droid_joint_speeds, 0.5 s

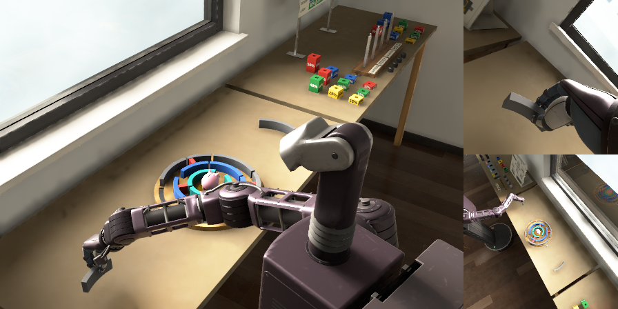R joints 70 -1 -90 54 42 -55 58, 615 107 869, 0 0 -100, 98 21 0, 9, tips 12 29 104, 20 50 105, 5 51 105, -9 33 52, -16 30 49. Torso joints 695. Base. Camera -258 523 1847, 59 -58 -56, -69 -73 3

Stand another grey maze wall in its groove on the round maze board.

[0.11, 0.76, -0.03, 1.14, 0.09, -0.10, -0.09, 1.00, 0.000, 0.000, 0.000, 0.000, 0.000, 0.000, 0.000, 0.000, 0.000, 0.000, 0.000, 0.000, 0.000, 0.000, 0.000, 0.000, 0.000, 0.000, 0.000]
